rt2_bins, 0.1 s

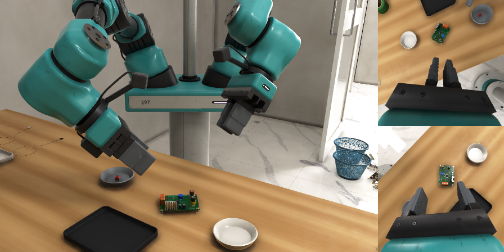R 828 -104 94, -7 69 -72, 96 25 15, 66. L 755 64 125, 44 -49 -75, -88 -42 -24, 14. Camera 1403 -28 372, -93 2 -36, 2 100 0

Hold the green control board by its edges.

0 131 133 122 135 135 121 76 136 121 121 117 134 143 217
